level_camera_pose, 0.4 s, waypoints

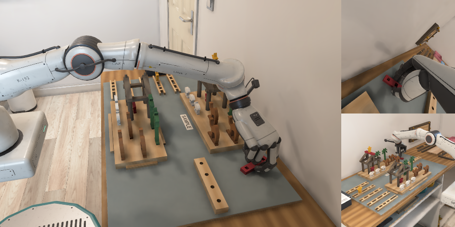R 267 596 631, 0 100 0, 58 0 -82, 20, tips 21 45 177, 34 86 178, 9 85 178, -14 58 81, -31 59 73. Base. Camera 630, -1 54 84, 100 1 0
R567649408500600500558500418020t500500500i500500500m500500500r500500500l500500500 B500500500

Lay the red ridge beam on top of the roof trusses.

R562635411500600500557500418005t501510497i499496499m500495498r500502498l500500499
